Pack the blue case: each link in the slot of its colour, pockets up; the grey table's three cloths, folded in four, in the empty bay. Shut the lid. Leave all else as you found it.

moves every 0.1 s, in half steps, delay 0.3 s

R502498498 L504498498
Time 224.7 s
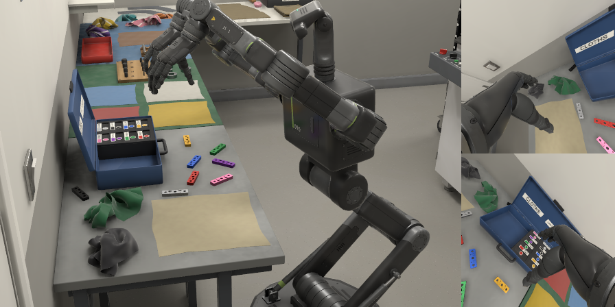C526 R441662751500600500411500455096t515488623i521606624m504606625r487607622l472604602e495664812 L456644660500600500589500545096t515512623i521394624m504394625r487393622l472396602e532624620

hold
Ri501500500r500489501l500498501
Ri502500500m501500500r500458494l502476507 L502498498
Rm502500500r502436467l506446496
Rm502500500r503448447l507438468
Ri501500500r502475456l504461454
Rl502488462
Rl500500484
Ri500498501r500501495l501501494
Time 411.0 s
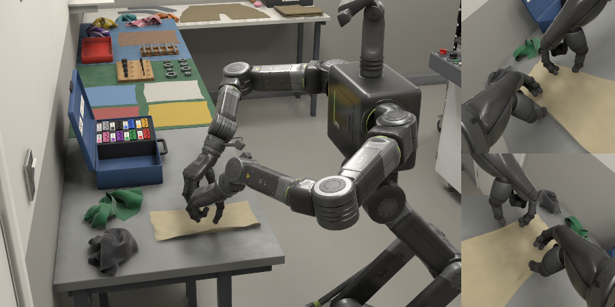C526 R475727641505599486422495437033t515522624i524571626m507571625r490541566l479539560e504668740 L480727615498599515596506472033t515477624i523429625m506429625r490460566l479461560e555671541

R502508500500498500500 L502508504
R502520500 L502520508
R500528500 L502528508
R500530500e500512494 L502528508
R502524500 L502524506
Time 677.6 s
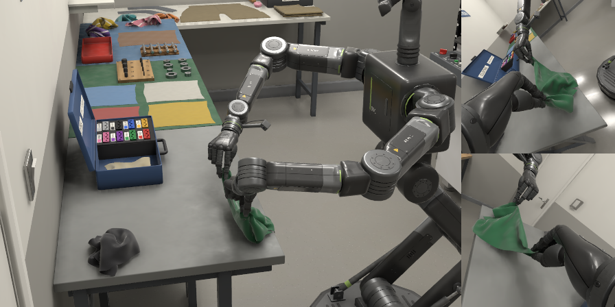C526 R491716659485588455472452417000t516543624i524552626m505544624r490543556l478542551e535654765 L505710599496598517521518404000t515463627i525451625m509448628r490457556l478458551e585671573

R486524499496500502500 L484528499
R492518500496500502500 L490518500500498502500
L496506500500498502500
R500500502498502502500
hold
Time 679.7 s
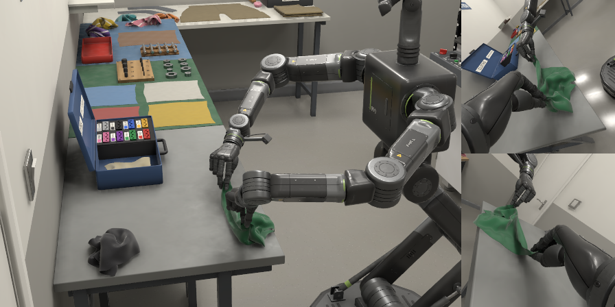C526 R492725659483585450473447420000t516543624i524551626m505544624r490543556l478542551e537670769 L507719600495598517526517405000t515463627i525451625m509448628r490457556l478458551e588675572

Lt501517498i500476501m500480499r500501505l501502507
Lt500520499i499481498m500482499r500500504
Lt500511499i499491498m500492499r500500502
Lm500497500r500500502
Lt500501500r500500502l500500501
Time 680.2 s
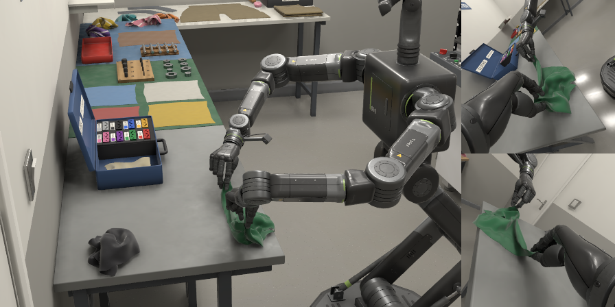C526 R492725659483585450473447420000t516543624i524551626m505544624r490543556l478542551e537670769 L507719600495598517526517405023t515471625i524434627m506432626r490460562l478460556e588675572

Lr500500502
hold
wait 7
L508490502502494500500
L514482503504488500500
L520472503506482502500
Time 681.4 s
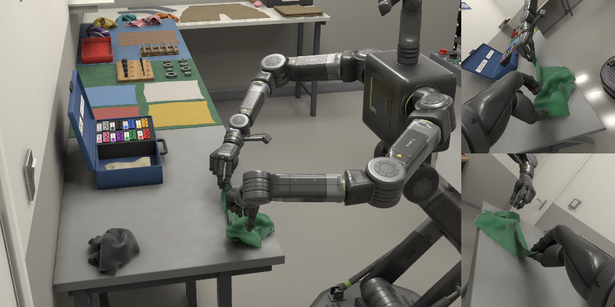C526 R492725659483585450473447420000t516543624i524551626m505544624r490543556l478542551e537670769 L507719600495598517526517405042t515482625i523425625m506424626r490460566l479461560e588675572

L526466505508478504500
L530466507510474506500
L532472509512472507500
L532482511512472507500
L533492514512472509500
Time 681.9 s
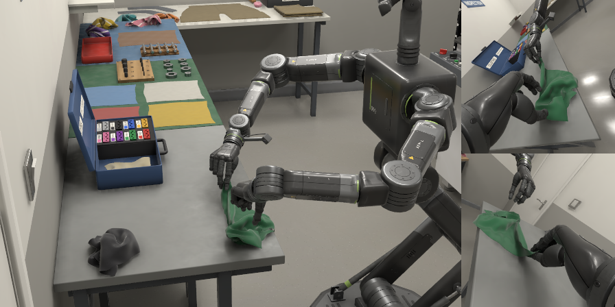C526 R492725659483585450473447420000t516543624i524551626m505544624r490543556l478542551e537670769 L511714601491597520538522410042t515482625i523425625m506424626r490460566l479461560e596675566

L533500518512470509500
L535502518512470509500
L533502518512472511500
L533504518510472510500
L533504518510472508500
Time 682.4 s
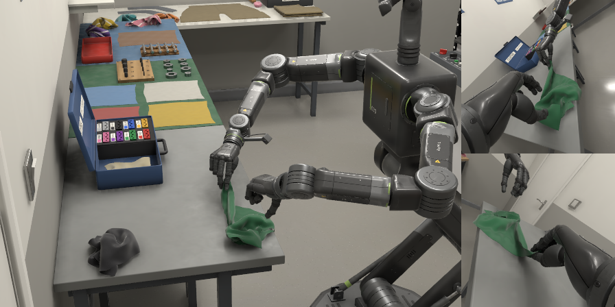C526 R492725659483585450473447420000t516543624i524551626m505544624r490543556l478542551e537671769 L518711604478594526558534425042t515482625i523425625m506424626r490460566l479461560e614675559

L533504518510472508500
L531504517510472510500
L531506517510472510500
L523506515508478508500
L515506513504484506500
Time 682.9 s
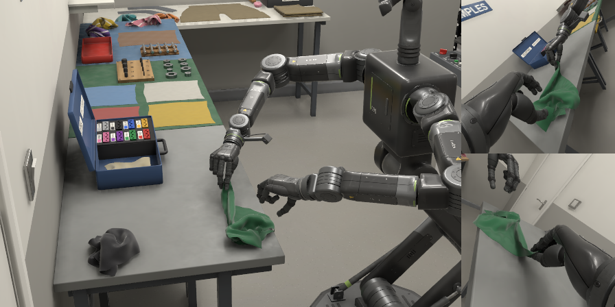C526 R492725659483585450473447420000t516543624i524551626m505544624r490543556l478542551e537671769 L525712608464590526571544445042t515482625i523425625m506424626r490460566l479461560e630671555

L511506513502488506500
L511506513502490506500
L512506511504490506500
L512510511504488506500
L513512513502486506500e518532505
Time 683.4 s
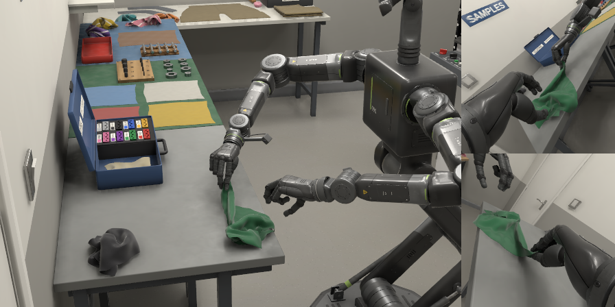C526 R492725659483585450473447420000t516543624i524551626m505544624r490543556l478542551e537671769 L530714611454586523575552459042t515482625i523425625m506424626r490460566l479461560e637668554

L513512513502486508500
L511512515502484510500
L515520517503480512500
L519522517503474514500
L521526517503472516500
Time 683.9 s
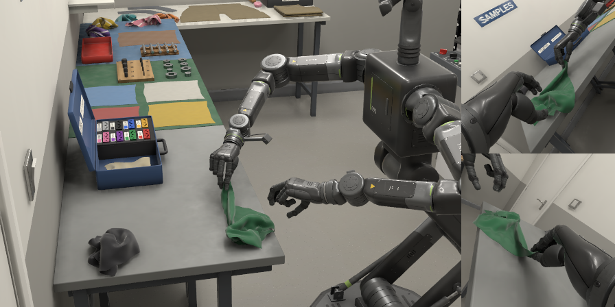C526 R492725659483585450473447420000t516543624i524551626m505544624r490543556l478542551e537671769 L532717613446582520576557469042t515482625i523425625m506424626r490460566l479461560e641675556

L521526519503472516500
L521528521503472516500
L521526519503474514500
L517522517503478512500e543580574
L513516515502482510500e535560566
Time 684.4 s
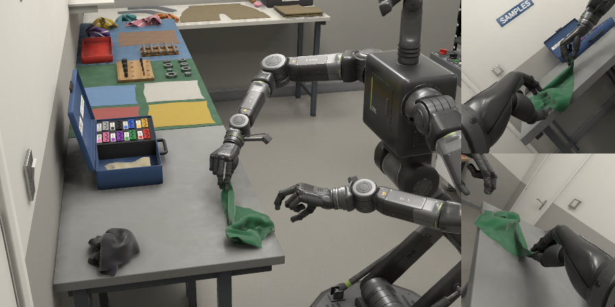C526 R492725659483585450473447420000t516543624i524551626m505544624r490543556l478542551e537671769 L536723617433574509573567487042t515482625i523425625m506424626r490460566l479461560e650697565

L510510510502486508500e524542549
L506506506502492504500e517526533
L504504504500496502500
hold
hold
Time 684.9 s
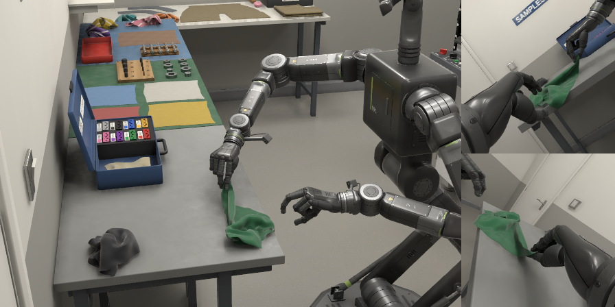C526 R492725659483585450473447420000t516543624i524551626m505544624r490543556l478542551e537671769 L539728620426567499567574501042t515482625i523425625m506424626r490460566l479461560e660716582

hold
hold
hold
L498500500
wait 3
L504502504500498502500t500503500i500497500m500497500
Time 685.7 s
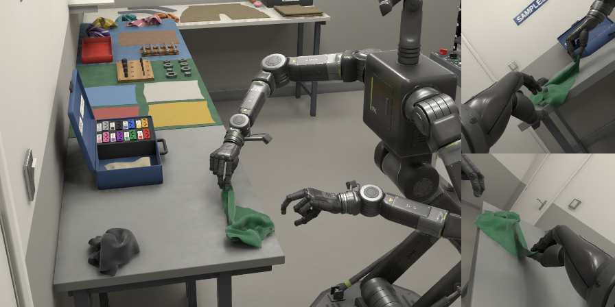C526 R492725659483585450473447420000t516543624i524551626m505544624r490543556l478542551e537671769 L539728620426567498567574501042t515482625i523425625m506424626r490460566l479461560e661718585

L504508508500494504500t500509500i500491500m500491500
L505516512500490508500t500514500i500486500m500486500
L507522514499486512500t500512500i500488500m500488500
L509524514499484514500e537546606
L507524516499484512500e531540610
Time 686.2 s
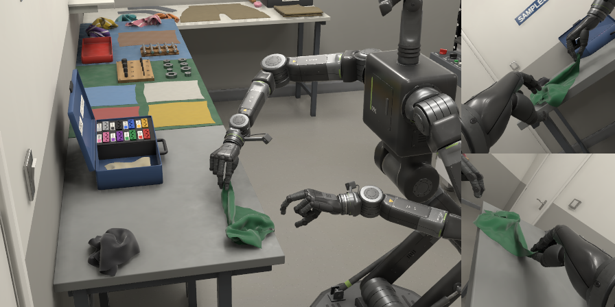C526 R492725659483585450473447420000t516543624i524551626m505544624r490543556l478542551e537671769 L540730621424565496565576503053t515487625i523419625m506419626r490460566l479461560e662720587

L501524514497486512500
L493522514498486510500
L475518513498486510500
L459514512498488510500e462526552
L450510510498490508500e446522510
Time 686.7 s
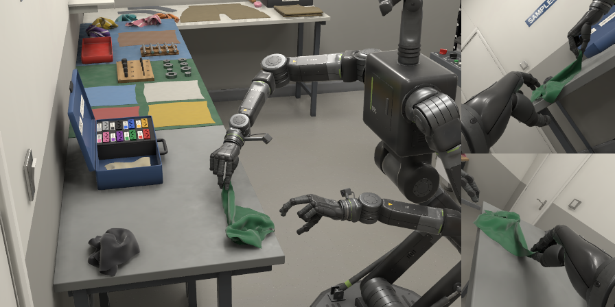C526 R492725659483585450473447420000t516543624i524551626m505544624r490543556l478542551e537671769 L541736624419557485556582510072t515497625i523410625m506409626r490460566l479461560e669731613

L450506506500492508500e441516483
L456504500500494506500e445512475
L464502498e459508482
L480500499e476504493
L494500500e492502500
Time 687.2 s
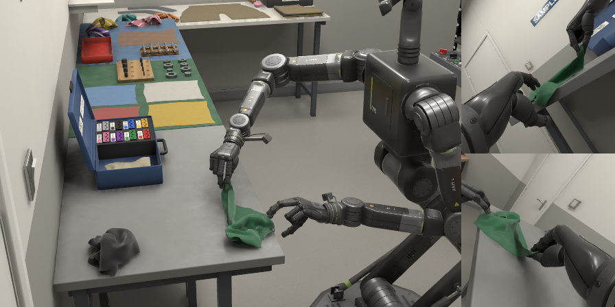C526 R492725659483585449473447420000t516543624i524551626m505544624r490543556l478542551e537671769 L530739626417550477548586514072t515497625i523410625m506409626r490460566l479461560e660737624

hold
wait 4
L502498498
hold
hold
hold
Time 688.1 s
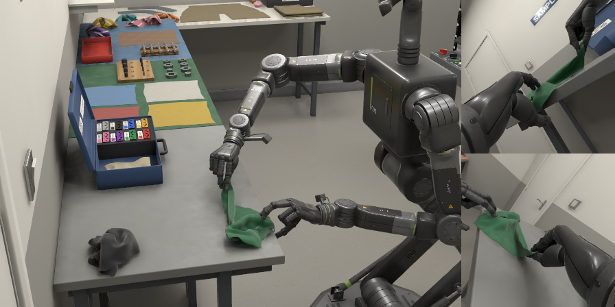C526 R492725659483585449473447420000t516543624i524551626m505544624r490543556l478542551e537671769 L526739625417550476548587514072t515497625i523410625m506409626r490460566l479461560e654738622

L500506500
L500516500
L500520500
L500518500
L502514500
L502512500
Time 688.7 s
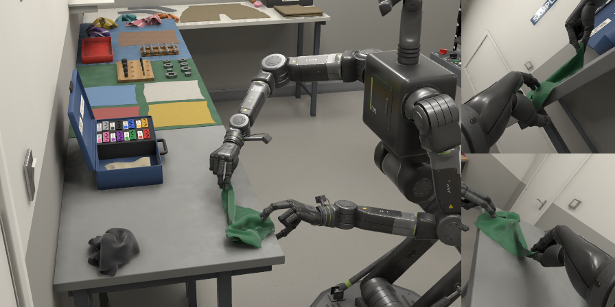C526 R492725659483585449473447420000t516543624i524551626m505544624r490543556l478542551e537671769 L526741625417550476548587514072t515497625i523410625m506409626r490460566l479461560e654738621

L502508500
L500504500
L506502500
L510500500
L514498501
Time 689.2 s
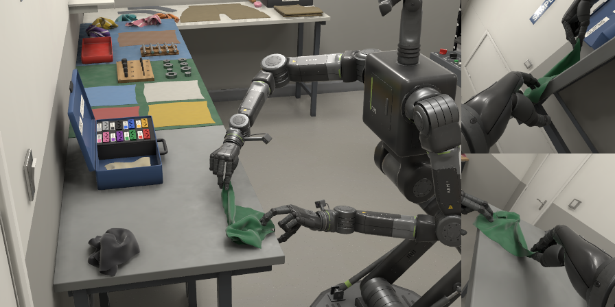C526 R492725659483585449473447420000t516543624i524551626m505544624r490543556l478542551e537671769 L526744625417550476548587514072t515497625i523410625m506409626r490460566l479461560e654738620

L516498499
L516498499
L516500501
L514498501
L510498500
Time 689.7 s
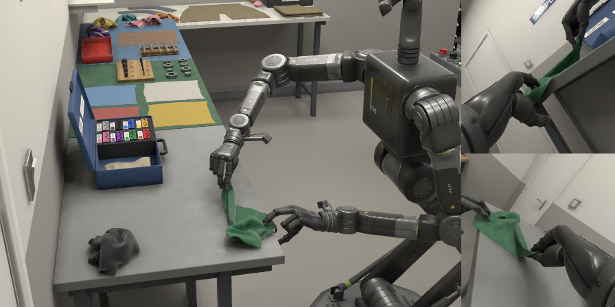C526 R492725659483585449473447420000t516543624i524551626m505544624r490543556l478542551e537671769 L528745625417550476548587514072t515497625i523410625m506409626r490460566l479461560e656737619

L506498500
hold
hold
hold
hold
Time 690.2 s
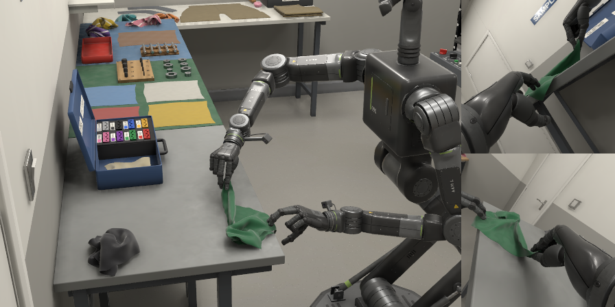C526 R492725659483585449473447420000t516543624i524551626m505544624r490543556l478542551e537671769 L531745625417550476548587514072t515497625i523410625m506409626r490460566l479461560e658736618

hold
L500498500500500502500t500497500i500505500m500504500
L500498502498498506500t500496500m500505500
L500496502496498510500i500505500
L500496502495498512500t500496500i500505500m500505500
L498496500497498514500
L498496502497498516500t500496500
L498496502495498516500t500496500i500502500m500503499l500500499
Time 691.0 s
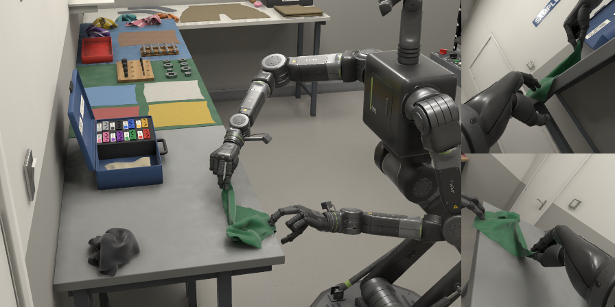C526 R492725659483585449473447420000t516543624i524551626m505544624r490543556l478542551e537671769 L531745626415546474545589513065t515494625i523414625m506413626r490460566l479461560e658736617

L498496502495500516500t500499500i501500500m500500499l501500500
L498496500495500516500
L496498502495500516500i500499500m500499500
L496498500495498516500
L496498502495498514500
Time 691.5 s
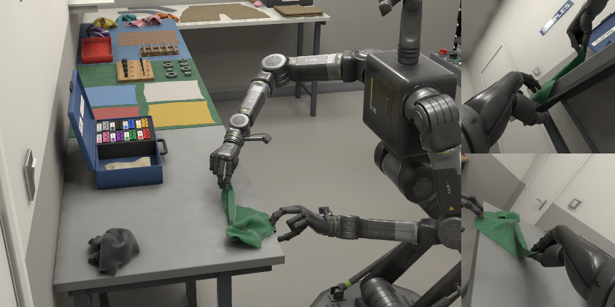C526 R492725659483585449473447420000t516543624i524551626m505544624r490543556l478542551e537671769 L531743626410534472532594510056t515489625i524418625m506418625r490460566l479461559e654736614

L494498500495498514500
L494498502495500516500
L496496500495500516500
L496496502495498516500
L496496502495498514500
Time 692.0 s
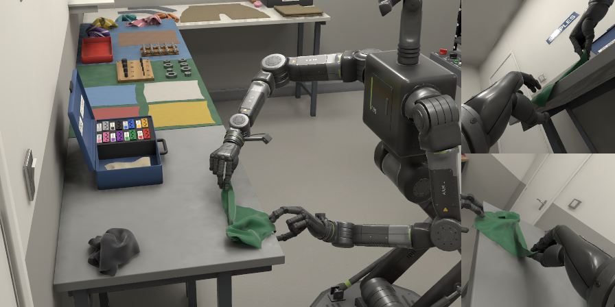C526 R492725659483585449473447420000t516543625i524551626m505544624r490543556l478542551e537671769 L529743626407521470520598506058t515490625i524417625m506417625r490460566l479461560e648737612

L496496502495498514500
L496494502495498514500
L498492502497498514500
L500490502
L500490500
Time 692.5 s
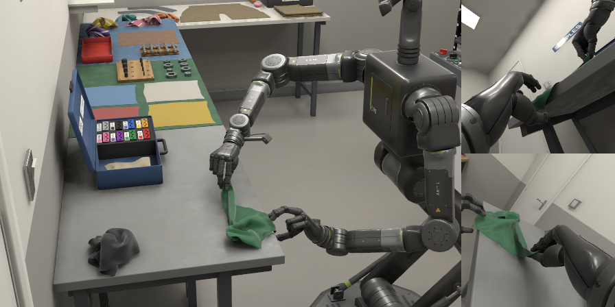C526 R492725659483585449473447420000t516543625i524551626m505544624r490543556l478542551e537671769 L528741626406507468506600502058t515490625i524417625m506417625r490460566l479461560e643737612

L500492500
hold
hold
hold
L502494496
